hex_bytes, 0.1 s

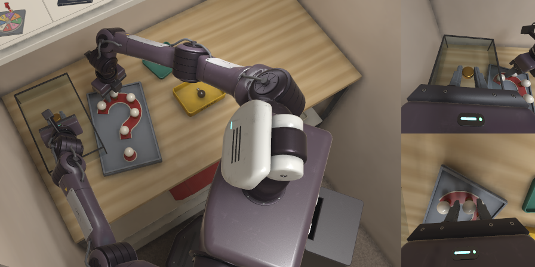R -245 1347 720, 0 100 0, 65 0 76, 40. L -391 1231 572, -38 58 72, 88 0 47, 27. Base. Camera 1406, 4 92 39, 100 -4 0

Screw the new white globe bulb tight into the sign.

800800800800800800C51800800800800800800FFF800800800
